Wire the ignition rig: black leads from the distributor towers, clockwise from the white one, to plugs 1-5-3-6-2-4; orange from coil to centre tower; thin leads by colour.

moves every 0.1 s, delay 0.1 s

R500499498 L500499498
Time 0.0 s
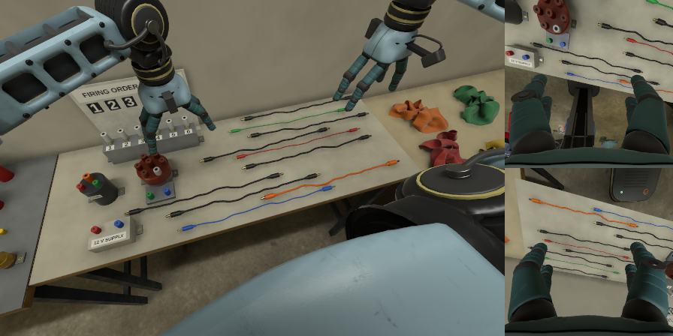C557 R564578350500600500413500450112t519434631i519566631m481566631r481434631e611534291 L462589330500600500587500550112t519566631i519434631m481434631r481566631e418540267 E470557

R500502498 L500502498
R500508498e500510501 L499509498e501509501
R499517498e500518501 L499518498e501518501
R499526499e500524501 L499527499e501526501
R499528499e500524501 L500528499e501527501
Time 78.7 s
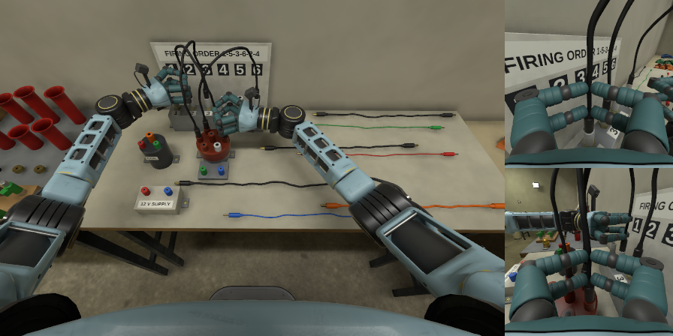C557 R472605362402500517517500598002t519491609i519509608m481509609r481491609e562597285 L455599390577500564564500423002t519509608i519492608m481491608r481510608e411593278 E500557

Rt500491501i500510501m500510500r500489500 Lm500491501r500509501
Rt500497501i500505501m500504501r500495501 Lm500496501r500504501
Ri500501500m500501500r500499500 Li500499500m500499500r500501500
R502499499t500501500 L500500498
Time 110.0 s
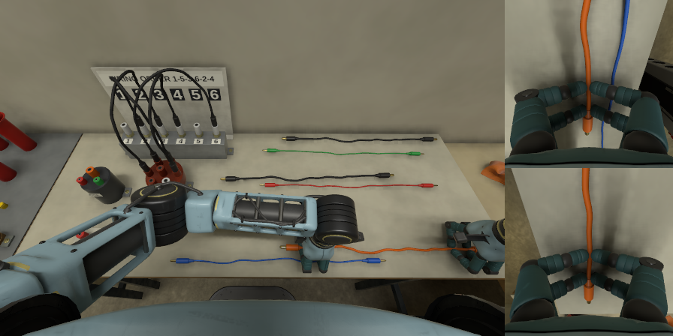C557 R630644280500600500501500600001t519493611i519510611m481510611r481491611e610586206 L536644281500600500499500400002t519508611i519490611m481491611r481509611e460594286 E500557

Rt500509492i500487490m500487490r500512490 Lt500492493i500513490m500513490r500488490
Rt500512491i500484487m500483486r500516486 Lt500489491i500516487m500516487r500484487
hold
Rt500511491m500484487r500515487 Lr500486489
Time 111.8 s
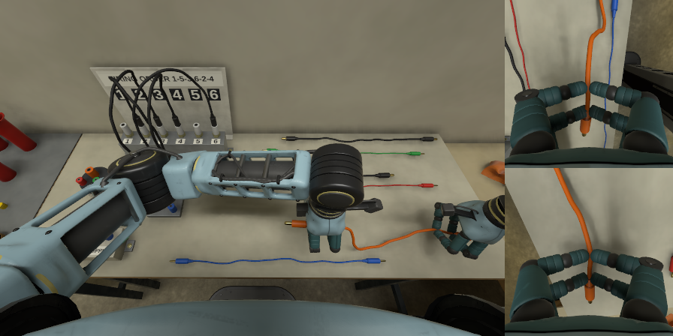C557 R612633289489599503523500597000t519493610i519510610m481509610r481492610e610589212 L536616287517599500498500400001t519508610i519491610m481493609r481507609e453581296 E500557

R439495527502519504500 L489471518500502486500m500513489r500487489
R439495527502519504500 L489473518500502486500
R439495527502519504500 L489473518500502486500
R438495527503519504500 L488473519499502486500
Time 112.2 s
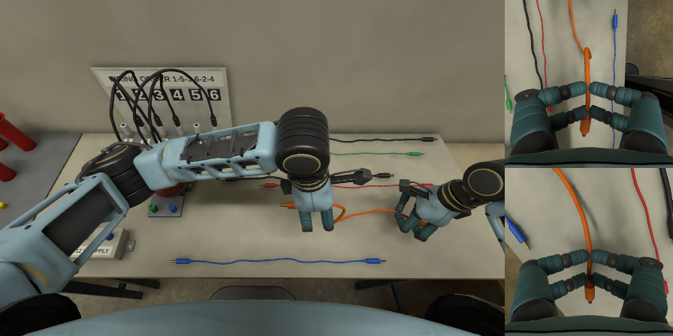C557 R592632298486599507544500590000t519493610i519509610m481509610r481492610e610594220 L534605293533594499495500400000t519507609i519491610m481494609r481507609e444581297 E500557

R438495527503520504500 L487474518499502485500
R438494527504520504500 L485475518499501485500
R437493526504519504500 L483476517499501485500e474511491
R437492524505519505500 L480477516499500485500e474513488
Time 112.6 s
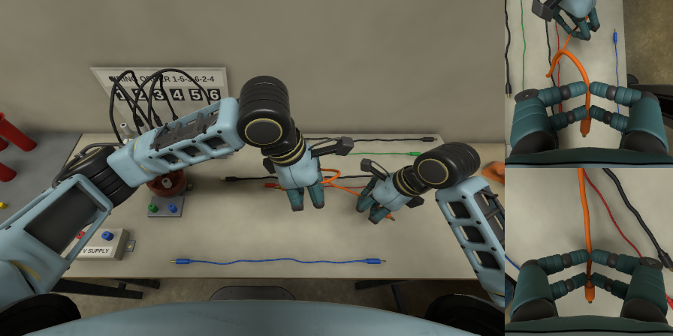C557 R571631308484598513564500577000t519493610i519509610m481509610r481492610e605601233 L530596300549587497493500400000t519507609i519491610m481494609r481507609e435582296 E500557

R436491522505519505500 L478479514499500484500e472514486
R436489520507519505500 L474481513499499483500
R435487518508518505500 L471484511499499482500
R435485515510517506500 L466486509499498482500
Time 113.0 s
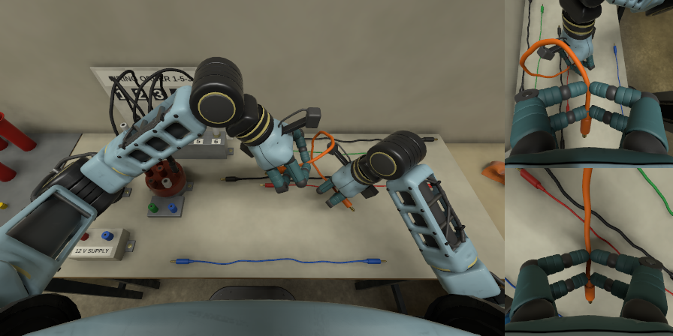C557 R550628316484596522580500560000t519493610i519509610m481509610r481492610e594608245 L523588306564576496493500400000t519507609i519491610m481494609r481507609e425586291 E500557

R435483511511517507500 L461489507499497481500i500515488
R436481506513517507500 L455493504499496480500
R437479502515516507500 L449498500500494479500
R441476496517514507500 L443504495500493479500
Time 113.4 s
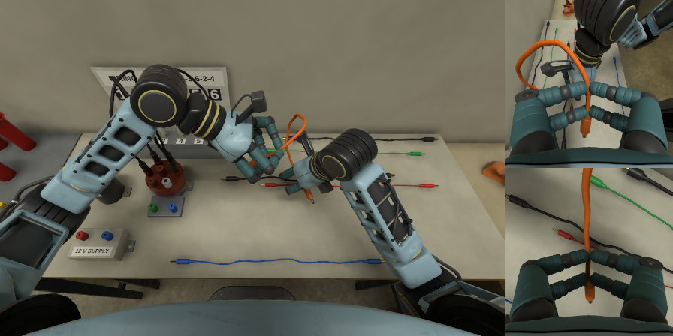C557 R528622321484592537591499542000t519493610i519509610m481509610r481492610e579613252 L511583309580560497496500400000t519507609i519491610m481494609r481507609e410592280 E500557

R445474491518512507500e470504503 L439509491501492480500
R450473488519509507500 L437513490501491481500e458498410
R454474487520507506500 L437515490501489482500e472496408
R459474488522505506500 L438516492501488483500e490500412
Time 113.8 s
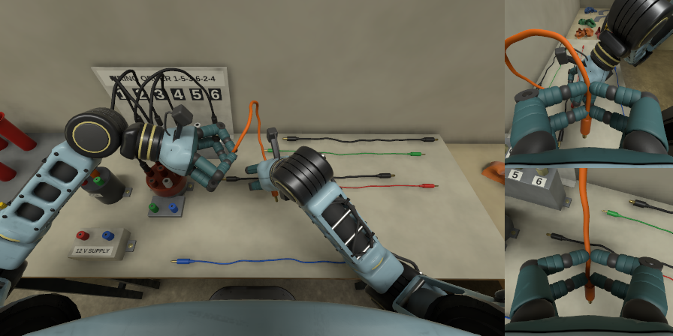C557 R509614320484581557596499527000t519493610i519509610m481509610r481492610e568615254 L491585307592538506506501400000t519507609i519491610m481494609r481507609e393594253 E500557

R463475490522504506500 L438516494502487485500e506505419
R469476492523501506500 L439516496502486488500
R475478494522499506500 L440517498502484491500
R482480496522496506500 L443516501501483495500
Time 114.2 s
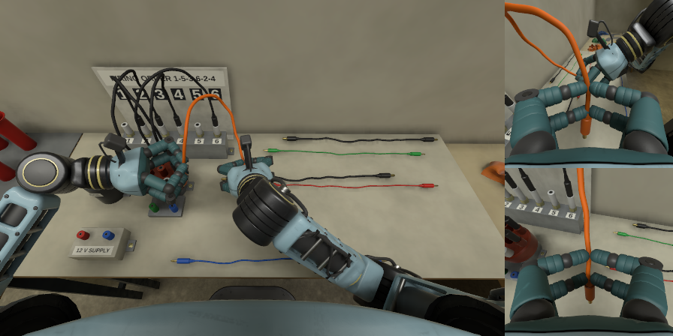C557 R495605317483562576598500522000t519493610i519509610m481509610r481492610e563616255 L469590306596520520521500402000t519507609i519491610m481494609r481507609e392595224 E500557

R488482498522494506500 L447516503501483497500
R493484500521492506500e528496503 L452514505500483499500
R496485501521490506500 L455513506499483501500
R497487503520490507500 L458510507498483502500
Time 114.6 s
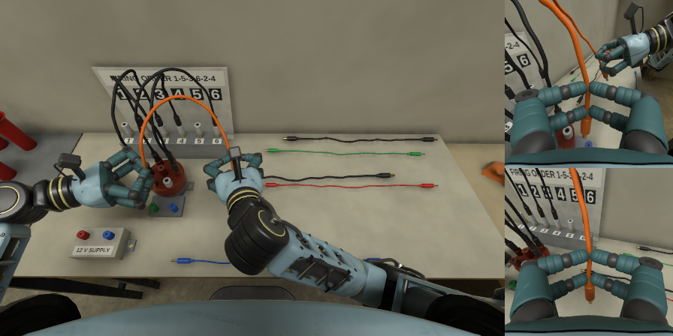C557 R489598317475539588596500527000t519493610i519509610m481509610r481492610e567615255 L450595307591515539540500408000t519507609i519491610m481494609r481507609e399597210 E500557

R497488504519489507500 L461507507498483503500
R496490506518490508500 L467502506498485503500
R496493507517490507500 L474496504497487503500
R495497509514491507500 L482491502497490504500
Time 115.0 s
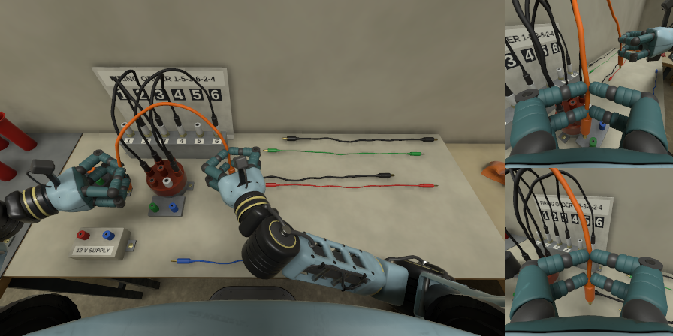C557 R487593319462516591592500539000t519493610i519509610m481509610r481492610e578613256 L436597310581518556557500418000t519507609i519491610m481494609r481507609e402596204 E500557

R495500509510492505500 L489490499496492504500
R495502507506494503500 L493492498497495504500
R497503504503495501500 L496496497498496503500
L497498497
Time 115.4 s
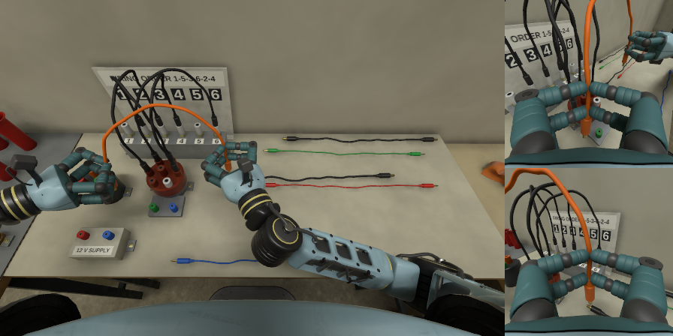C557 R485592322453501588588500547000t519493610i519509610m481509610r481492610e583611257 L430595311574524563565500424000t519507609i519491610m481494609r481507609e402593202 E500557

hold
R501500499
hold
hold
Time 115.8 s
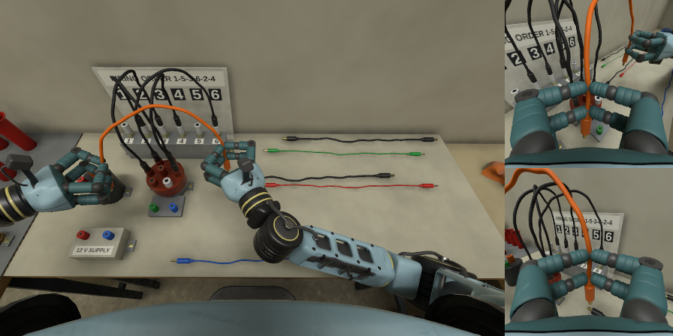C557 R484593322450500587587500550000t519493610i519509610m481509610r481492610e584611257 L429594310572526564566500425000t519507609i519491610m481494609r481507609e402593201 E500557

hold
L502499499
R502500499 L503500499
R503500499 L504500499
hold
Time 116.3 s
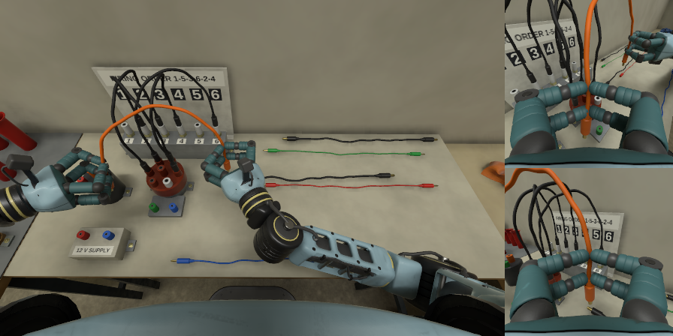C557 R484593322450500587587500550000t519493610i519509610m481509610r481492610e584611257 L430595310572526564566500425000t519507609i519491610m481494609r481507609e402593201 E500557

L502499499
hold
hold
B498503500
B493514500
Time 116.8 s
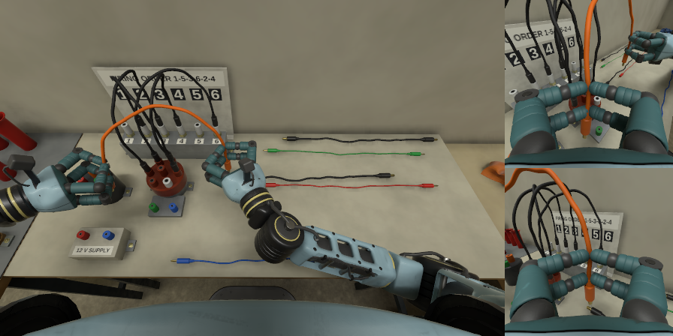C557 R485593322450500587587500550000t519493610i519509610m481509610r481492610e584610257 L430595310572526564566500425000t519507609i519491610m481494609r481507609e402593201 E500557

B487528500
B482539500
L493501497500500499500 B480541500
B483534500
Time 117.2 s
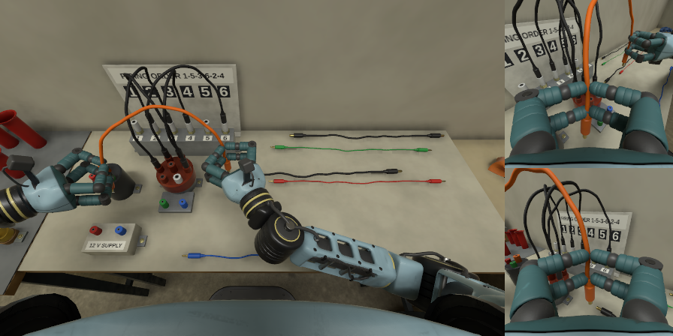C557 R484593322450500587587500550000t519493610i519509610m481509610r481492610e583610256 L429594310572526564566501425000t519507609i519491610m481494609r481507609e401593200 E500557

L503499500 B491520499
hold
hold
hold
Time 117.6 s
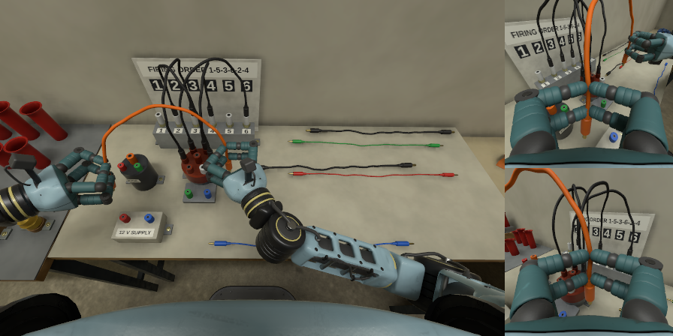C557 R486593322451500587587499549000t519493610i519509610m481509610r481492610e587610258 L431595311573525564566500425000t519507609i519491610m481494609r481507609e405593202 E500557

hold
hold
hold
hold
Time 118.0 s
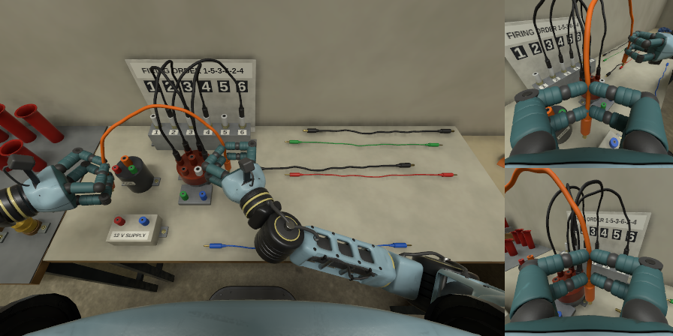C557 R485593322450500587587500550000t519493610i519509610m481509610r481492610e584611257 L430595310572526564566500425000t519507609i519491610m481494609r481507609e402593201 E500557

hold
hold
hold
hold
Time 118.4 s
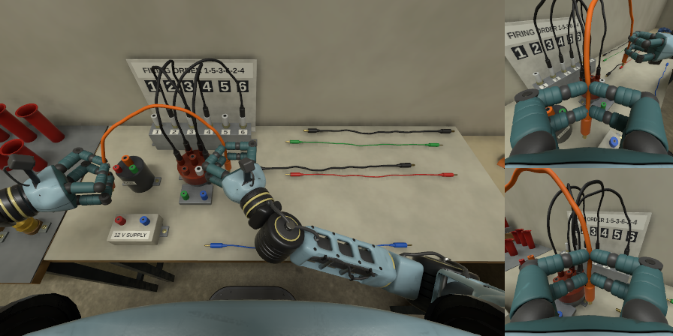C557 R485593322450500587587500550000t519493610i519509610m481509610r481492610e584610257 L430594310572526564566500425000t519507609i519491610m481494609r481507609e402593201 E500557

hold
hold
hold
R497500500 L499498503501500499500
R491500501 L495496507502499498500
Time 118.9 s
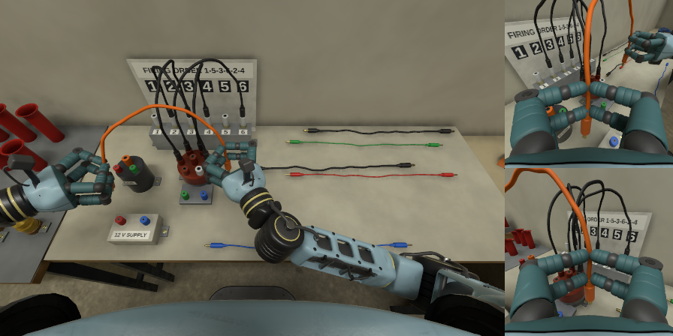C557 R485593322450500587587500550000t519493610i519509610m481509610r481492610e584610257 L430595310572526564566500425000t519507609i519491610m481494609r481507609e402593201 E500557

R480501504 L491493516504497496500
R471503507 L488491525506495493500
R464509510e464506510 L487491534508493492500
R461512512e459507505 L487493539509493491500
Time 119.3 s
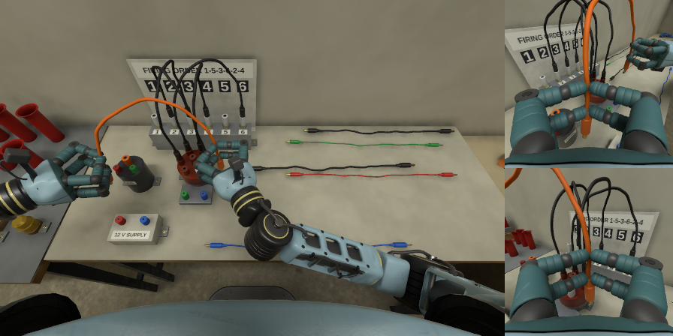C557 R479594324451500587587500549000t519493610i519509610m481509610r481492610e578612258 L427593315572520567568500427000t519507609i519491610m481494609r481507609e401595205 E500557

R463506518e458505503 L489495536510492492500
R469497524 L491498528509493492500
R477494526 L496502520507494494500
R484495524500500501500 L501506516
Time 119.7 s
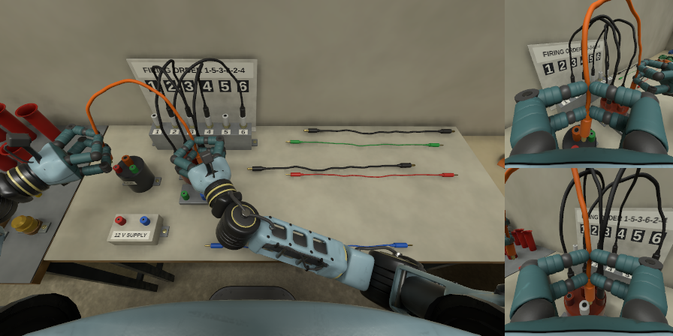C557 R466596330451500587587500549000t519493610i519509610m481509610r481492610e565614260 L423591328567505574574500432000t519508609i519491610m481494608r481506608e403601214 E500557

R489499518 L504507513502498499500
R494500512e489499502 L504506509
R497500506
L502501501
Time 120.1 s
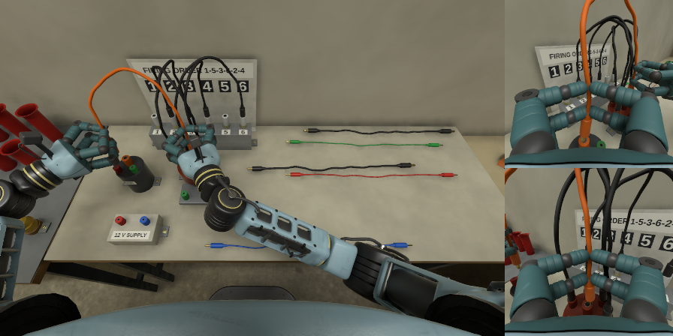C557 R461595337451500587587500549000t519493610i519509610m481509610r481492610e558613263 L423593333565500576576500435000t519508609i519491610m481494608r481506608e405604218 E500557

hold
hold
R498503500 L503504502
R496506500e493502493 L506508503
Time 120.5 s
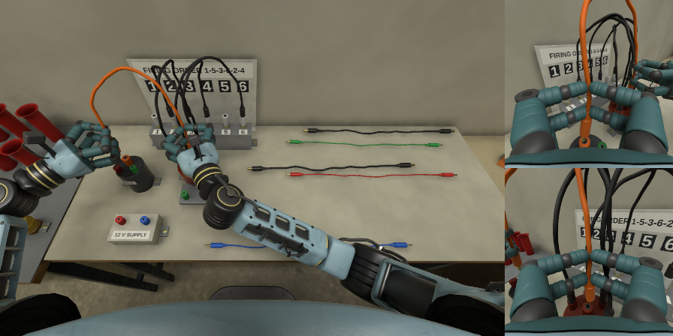C557 R460596338451500587587500549000t519493610i519509610m481509610r481492610e557613263 L423593334565500576576500435000t519508609i519491610m481494608r481506608e404604218 E500557

R496508500e492504490 L506509503
R498508500500500499500e493504488 L504508502
R500508499 L502506500
R501508499 L501505500
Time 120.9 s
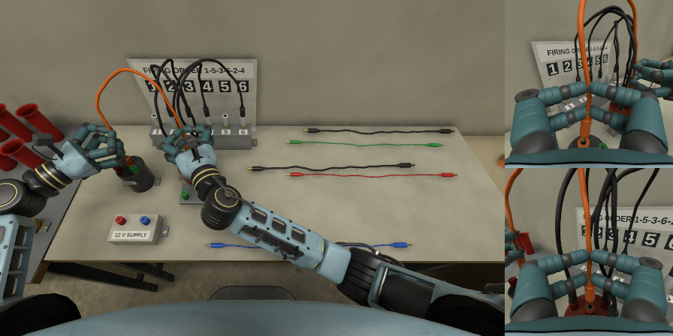C557 R459597338451500587587500549000t519493610i519509610m481509610r481492610e555614260 L425596335565500576576500435000t519508609i519491610m481494608r481506608e406605219 E500557

R502508499 L500505499
R503507499 L499504499
L499503499
L499501499
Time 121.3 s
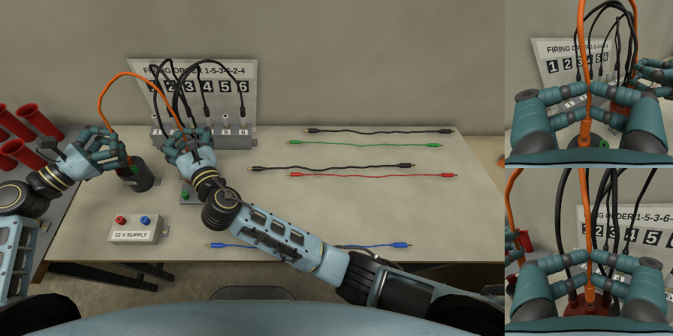C557 R459599338451500587587499549000t519493610i519509610m481509610r481492610e555614259 L424598335565500576576500435000t519508609i519491610m481494608r481506608e406606219 E500557

R502504499
hold
hold
R502508499 L500504500
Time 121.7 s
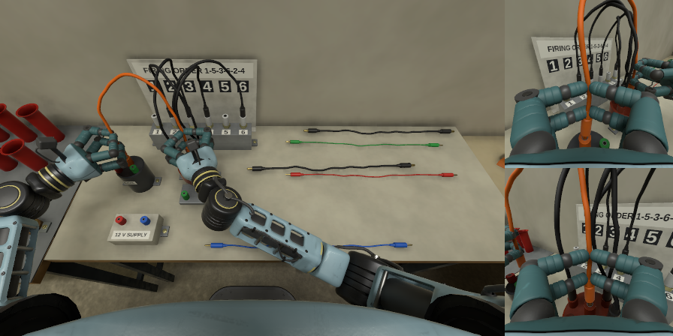C557 R459600338451500587587499549000t519493610i519509610m481509610r481492610e555614259 L424598335565500576576500435000t519508609i519491610m481494608r481506608e406606219 E500557

R502512500e498503490 L499509500
R502517500e496504486 L497513500
R502520500e495505484 L497515501
R502521501e495505484 L497515501
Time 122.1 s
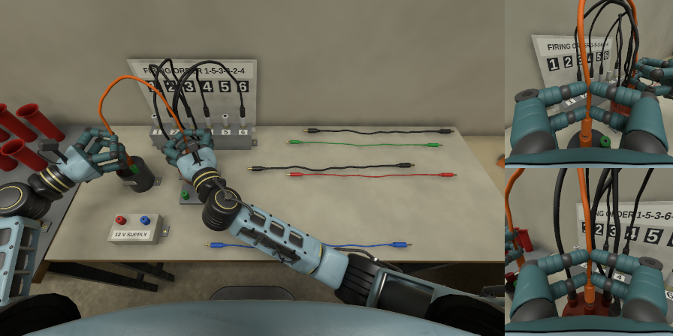C557 R458601338450500587587499550000t519493610i519509610m481509610r481492610e554615258 L423600335565500576576500435000t519508609i519491610m481494608r481506608e407606220 E500557

R502521502e496505485 L498515502
R503520502e497504487 L499513503
hold
hold
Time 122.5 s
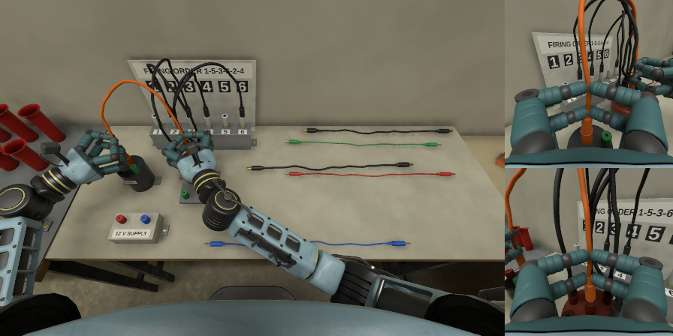C557 R457603340450499587587498550000t519493610i519509610m481509610r481491610e551615256 L422602336565500576576501435000t519507609i519491610m481494608r481506608e406607222 E500557

hold
R503516503
R503515502
R504515502
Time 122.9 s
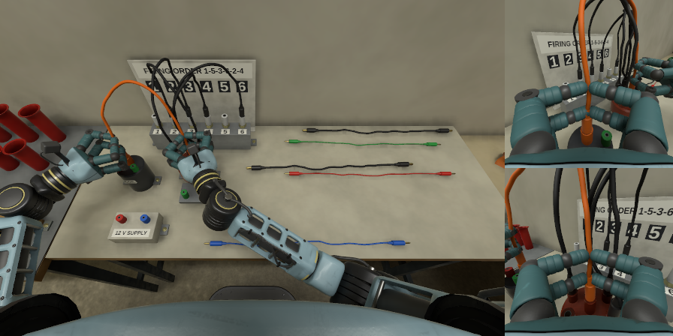C557 R458603340450500586586497550000t519493610i519509610m481509610r481491611e550616256 L422602337565501576576502435000t519507609i519491610m481494608r481506608e406607223 E500557

R505514501
R505514502
hold
R503514502
R503514500 L499512503
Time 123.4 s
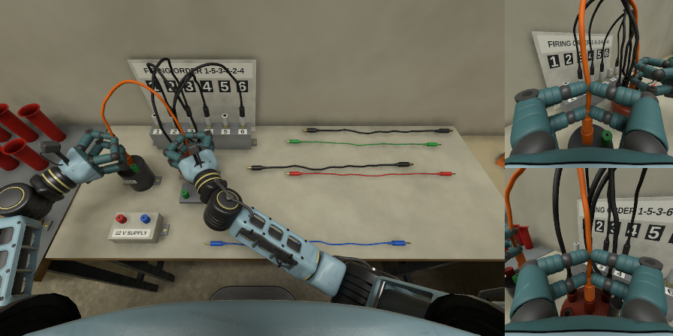C557 R458603340450500587587498550000t519493610i519509610m481508611r481491611e551616256 L422602337565501576576501435000t519507609i519491610m481494608r481506608e406607223 E500557

hold
R504514499
R505514500
R506514501
R505514502r500516486
R504514501
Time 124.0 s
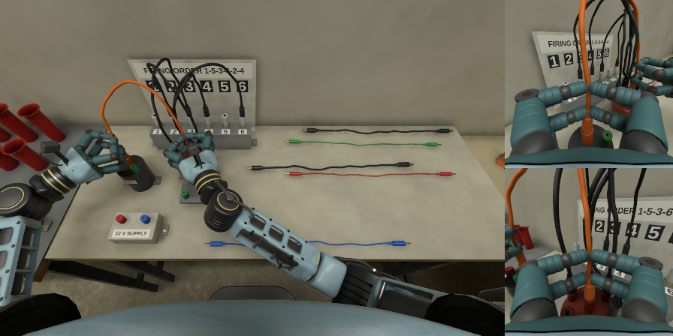C557 R458603339450500586586498550000t519493610i519509610m481508611r481491611e552616255 L422602336565501576576501435000t519507609i519491610m481494608r481506608e406607222 E500557

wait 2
R503510501499501502500 L500508502
R502506501 L500504501
R502503501499500502500 L500501501
R502501500 L501498500
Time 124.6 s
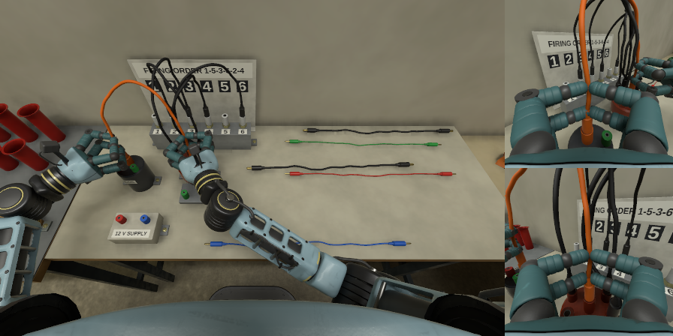C557 R458603339450500586586498550000t519493610i519509610m481508611r481491611e552616255 L422602336565501576576501435000t519507609i519491610m481494608r481506608e406606221 E500557

R502500500 L501497500500500499500
R502500500 L501497499
L502497499
hold
